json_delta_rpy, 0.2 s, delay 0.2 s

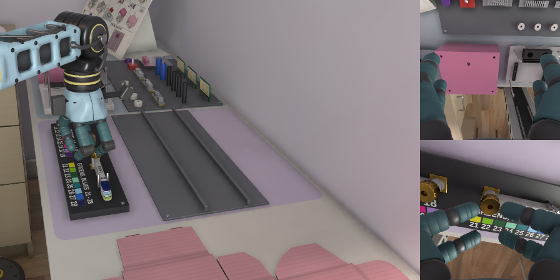R 349 -291 813, 0 -1 -100, 22 -97 1, 20, tips 19 -18 109, 19 18 109, -19 17 109, -19 -18 109. L 498 246 1023, 0 0 -100, 0 -100 0, 112, tips 19 66 131, 19 -66 131, -19 -66 131, -19 66 131. Base. Camera 243 -1046 1216, 38 82 -43, 92 -38 8

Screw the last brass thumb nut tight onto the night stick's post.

{"right": {"position": {"x": 7.4, "y": -2.7, "z": 0.3}, "rotation": {"roll": 0.0, "pitch": 0.0, "yaw": 24.3}, "grip": 0.17}}
